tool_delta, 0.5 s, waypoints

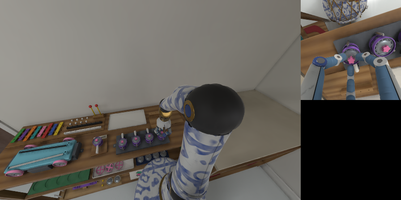R 81 613 367, -1 100 -1, -83 0 56, 27, tips 0 -21 146, 18 11 146, -20 11 146. Base. Camera 1486, 0 66 75, 100 0 0

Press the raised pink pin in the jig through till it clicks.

R499501485500500500499t500501501i500500501m502499501 B500500500
